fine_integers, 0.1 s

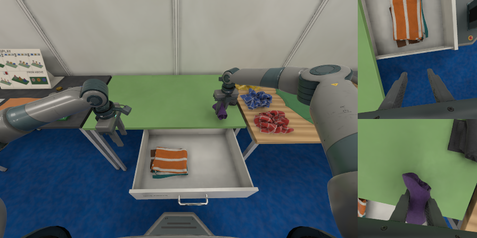R 743 -265 857, 1 0 -100, 11 -99 0, 31. L 476 265 953, 1 0 -100, -100 -2 -1, 51. Base. Head 0 48. Camera 136 1 1469, 67 0 -75, 0 -100 0
74313,-26548,85682,-31348,-1671,-84,3142,47612,26451,95277,-22360,22007,-62,5091,0,0,0,12,8378

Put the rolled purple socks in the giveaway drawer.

69815,-26726,86294,-31348,-1534,-48,3024,47547,26415,95326,-22355,22002,-62,5091,-8,0,0,14,8377
